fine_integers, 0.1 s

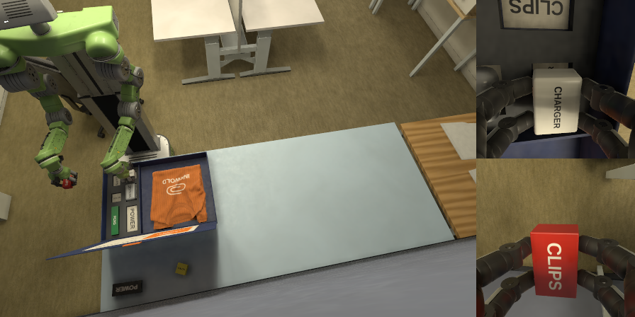R 400 -213 128, 5 -19 -98, 0 98 -19, 35, tips 18 -25 146, 18 26 146, -18 26 146, -18 -25 146. L 373 84 52, -20 0 -98, -98 -1 20, 37, tips 18 27 146, 18 -26 146, -18 -26 146, -18 27 146. Base. Camera 1019 576 1459, -41 9 -91, 17 98 2
40003,-21315,12797,-1,30812,-2929,3513,1827,-2487,14627,1842,2626,14632,-1842,2616,14630,-1842,-2509,14646,37257,8424,5177,21326,-21049,-2107,3736,1845,2690,14617,1842,-2646,14612,-1842,-2645,14627,-1842,2678,14620,0,0,0

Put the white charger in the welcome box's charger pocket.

39994,-21295,12815,-1,30813,-2914,2045,1827,-1414,14291,1842,847,14132,-1842,926,14089,-1842,-995,14236,37210,8446,4425,21332,-21059,-2067,2240,1845,1590,14217,1842,-1065,14170,-1842,-985,14140,-1842,1035,14189,2,-5,-1
